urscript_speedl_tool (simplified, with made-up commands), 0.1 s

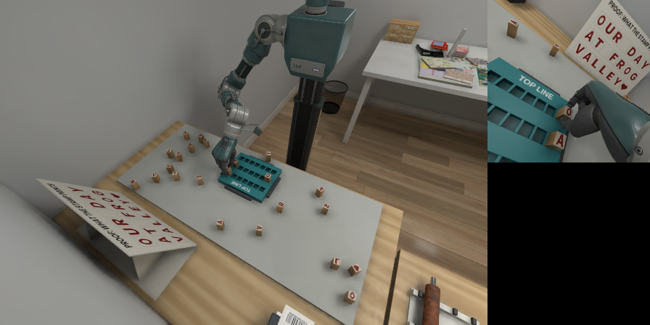R -93 693 595, -2 100 -7, -55 -7 -84, 6, tips 16 33 124, 16 63 125, 6 46 63, -10 42 56, -22 42 51. Base. Camera 1572, -3 74 67, 100 4 0

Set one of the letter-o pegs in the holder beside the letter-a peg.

speedl(in_tool([0.001, 0.000, 0.009, 0.00, 0.00, 0.00]), a=5)
rq_move(255)
set_thumb([0.000, 0.000, 0.000])
set_index([0.000, 0.000, 0.000])
set_middle([0.000, 0.000, 0.000])
set_ring([0.000, 0.000, 0.000])
set_little([0.000, 0.000, 0.000])
set_base([0.000, 0.000, 0.00])
